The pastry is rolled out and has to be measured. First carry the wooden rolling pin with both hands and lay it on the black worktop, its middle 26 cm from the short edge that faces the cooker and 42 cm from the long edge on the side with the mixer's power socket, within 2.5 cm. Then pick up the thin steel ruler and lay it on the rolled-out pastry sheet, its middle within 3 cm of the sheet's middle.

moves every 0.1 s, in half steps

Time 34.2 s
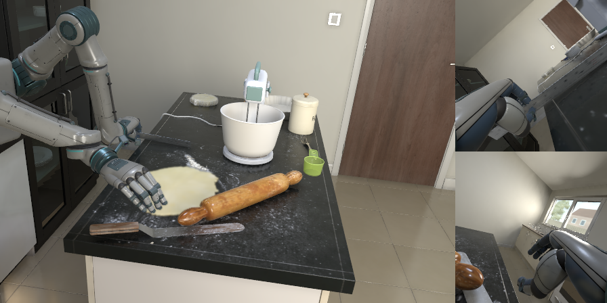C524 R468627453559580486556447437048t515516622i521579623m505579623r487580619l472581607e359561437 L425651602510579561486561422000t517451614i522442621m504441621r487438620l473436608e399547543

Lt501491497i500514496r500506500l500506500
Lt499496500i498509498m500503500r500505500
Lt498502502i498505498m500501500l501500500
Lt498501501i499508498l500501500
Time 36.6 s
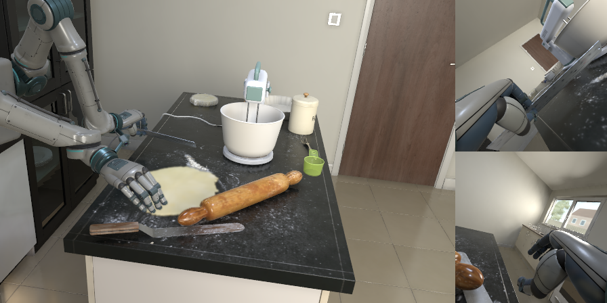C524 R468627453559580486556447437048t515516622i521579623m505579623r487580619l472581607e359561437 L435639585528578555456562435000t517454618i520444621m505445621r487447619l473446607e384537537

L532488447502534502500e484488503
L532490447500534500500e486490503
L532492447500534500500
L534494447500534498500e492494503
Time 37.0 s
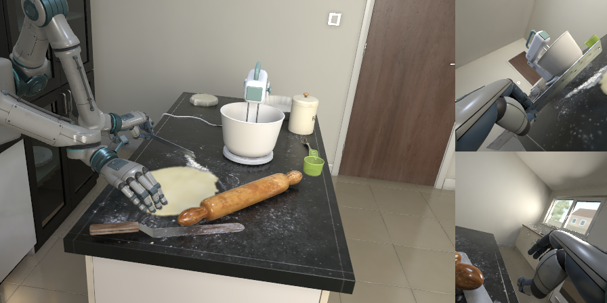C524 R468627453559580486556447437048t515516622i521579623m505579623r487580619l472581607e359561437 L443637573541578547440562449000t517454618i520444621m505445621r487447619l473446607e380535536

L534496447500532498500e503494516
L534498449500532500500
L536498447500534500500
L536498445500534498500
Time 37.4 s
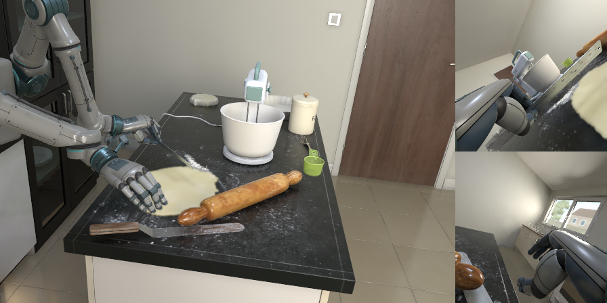C524 R468627453559580486556447437048t515516622i521579623m505579623r487580619l472581607e359561437 L451637561551578536429562465000t517454618i520444621m505445621r487447619l473446607e380534537

L534500445498534498500
L534504447500534500500
L536506447500534500500t504472480m500508496r500501500
L538508445500534500500
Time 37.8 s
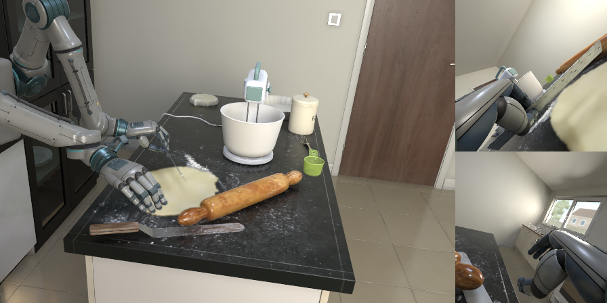C524 R468627453559580486556447437048t515516622i521579623m505579623r487580619l472581607e359561437 L459638548558579521423561484000t517454618i520444621m505445621r487446619l473446607e382536535

L538510445500532500500
L538512445500532500500
L534518451498530498500
L530522455498528498500
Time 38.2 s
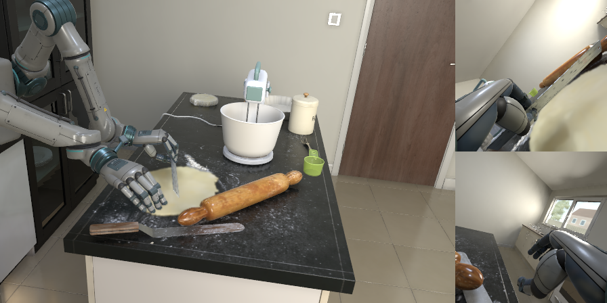C524 R468627453559580486556447437048t515516622i521579623m505579623r487580619l472581607e359561437 L467642536562578507421562502000t516454618i520444621m505445621r487446619l473446607e387540534

L525526466500522500500
L520528472500516500500
L511524485500508500500
L504518494500504500500
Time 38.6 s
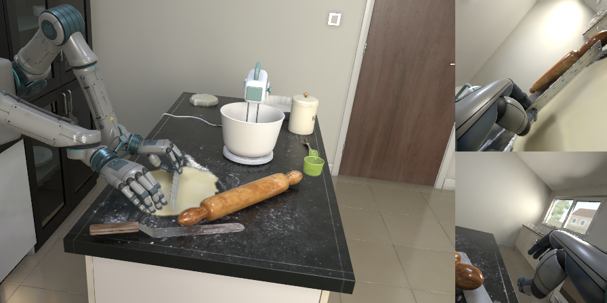C524 R468627453559580486556447437048t515516622i521579623m505579623r487580619l472581607e359561437 L471647531562579501422561511000t516454618i520444621m505445621r487446619l473446607e392545533

L500508498
hold
hold
Lt501484491i500511496m500504498r500501500
L500498500t500499500i500499500m500501500r500501500
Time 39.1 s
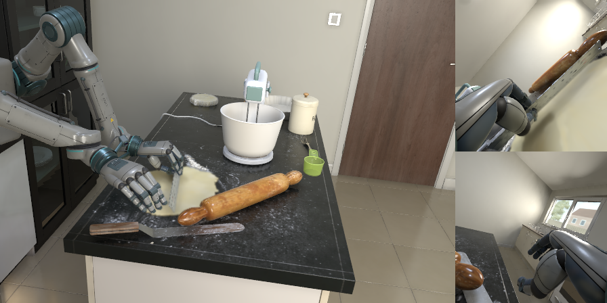C524 R468627453559580486556447437048t515516622i521579623m505579623r487580619l472581607e359561437 L471648531562579501422561511000t516454618i520443622m504445622r487446620l473446607e393546533

L498496500t500502500i500498500m500498500r500498500l500498500
L494496500t500504500i500497501m500496500r500496500l500495501
L490494501t499513501i500491501m500488500r500485500l500488501
L488494503t499523502i500485501m500485500r500480501l499485501
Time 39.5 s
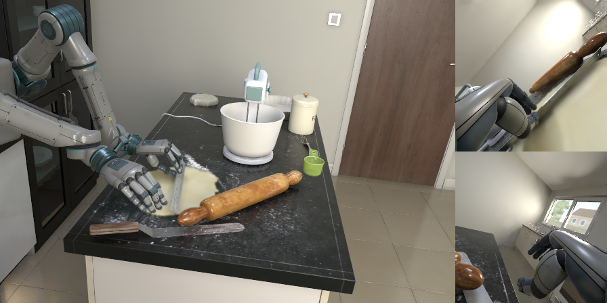C524 R468627453559580486556447437048t515516622i521579623m505579623r487580619l472581607e359561437 L470647531562579501422561511005t516459618i520438622m504440622r487441620l473441608e392545533

L484494503t499520503i501488501m500487501r500485500l500485500
L480494504t499512502i501494500l500489499
L478492502e493488507
L476488502e495484516
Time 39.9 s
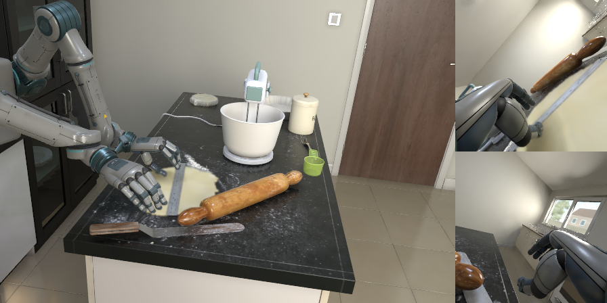C524 R468626453559580486556447437048t515516622i521579623m505579623r487580619l472581607e359561437 L465645531562579501422561511036t515478621i521427623m504427623r487426620l473425608e390543533

L480478504e490474529
L486464503e480468532
L492450501e465458533
L496436498
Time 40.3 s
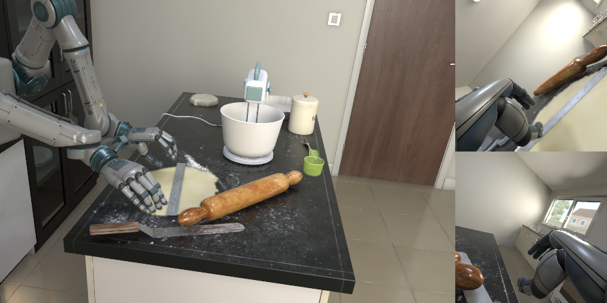C524 R469627453559580486556447437048t515516622i521579623m505579623r487580619l472581607e359561437 L462636532562579501422561511036t515478621i521427623m504427623r487426620l473424608e385536539

L500434496
L504442498
L508454497498500500500
L508470497
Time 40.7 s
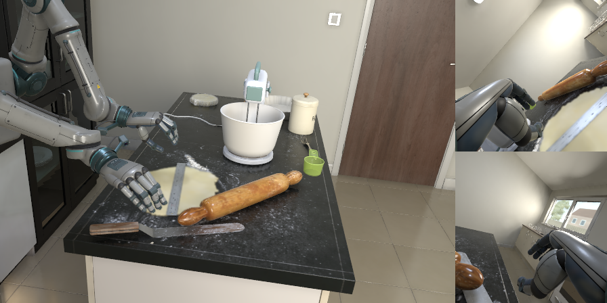C524 R468626453559580486556447437048t515516622i521579623m505579623r487580619l472581607e359561437 L463624531562579500422561510036t515478621i521427623m504427623r487426620l473424608e375528546

L504484498
Lt500500501
L500500500
hold
hold
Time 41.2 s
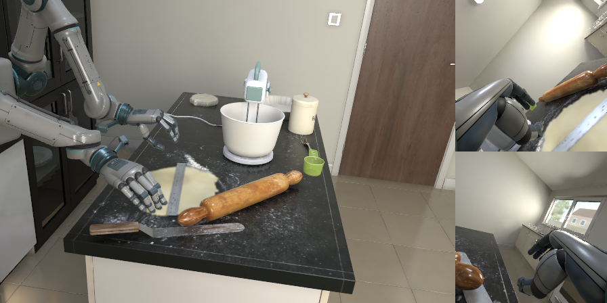C524 R468627453559580486556447437048t515516622i521579623m505579623r487580619l472581607e359561437 L463623531562579500422561510036t515478622i521427623m504427623r487426620l473424608e374527547

hold
hold
hold
hold
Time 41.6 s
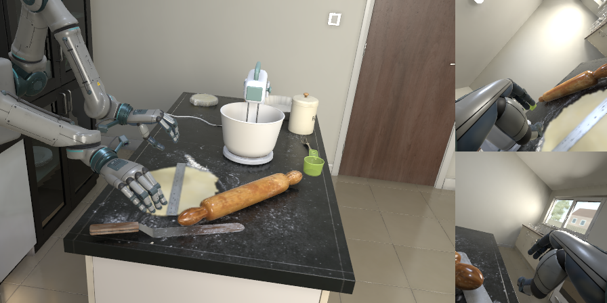C524 R468627453559580486556447437048t515516622i521579623m505579623r487580619l472581607e359561437 L463623531562579500422562510036t515478622i521427623m504427623r487426620l473424608e374527547

hold
hold
hold
hold
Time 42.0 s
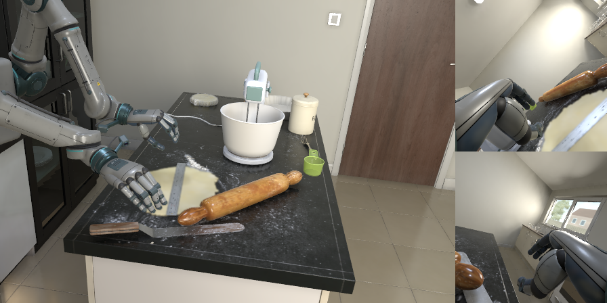C524 R468627453559580486556447437048t515516622i521579623m505579623r487580619l472581607e359561437 L463623531562579500422562510036t515478622i521427623m504427623r487426620l473424608e374527547

hold
hold
hold
hold
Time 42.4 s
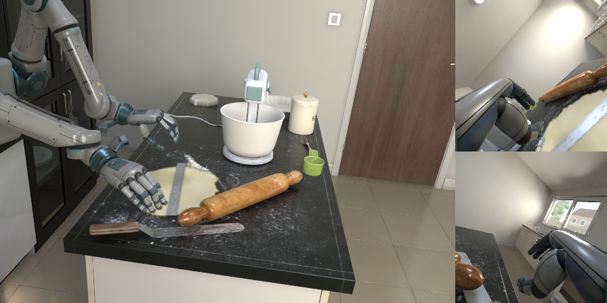C524 R468627453559580486556447437048t515516622i521579623m505579623r487580619l472581607e359561437 L463623531562579500422562510036t515478622i521427623m504427623r487426620l473424608e374527547

done
